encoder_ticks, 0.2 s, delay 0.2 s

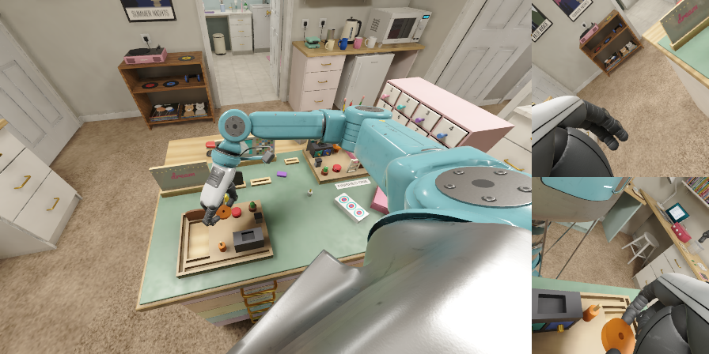R joints 70 51 -70 109 104 -72 -55, 395 -154 108, 0 0 -100, -27 96 0, 18, tips 17 24 106, 17 69 108, 6 44 64. L joints 114 85 -105 133 74 -58 33, 418 299 196, 0 -1 -100, -94 35 -1, 60, tips 15 -9 125, 24 -84 125, 7 -84 125. Torso joints 318. Base. Head -42 47. Camera 123 -53 533, 51 -46 -73, -67 -74 0
2844,2633,1253,3292,3227,1232,1420,18,17,24,106,17,69,108,6,44,64,3340,3014,858,3560,2886,1390,2423,60,15,-9,125,24,-84,125,7,-84,125,318,0,0,2048,1569,2584

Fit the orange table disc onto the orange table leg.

2823,2559,1223,3314,3205,1208,1368,3,16,25,105,18,65,106,6,44,64,3340,3014,858,3560,2886,1390,2423,59,15,-10,125,24,-84,125,7,-83,125,318,0,0,2048,1568,2584
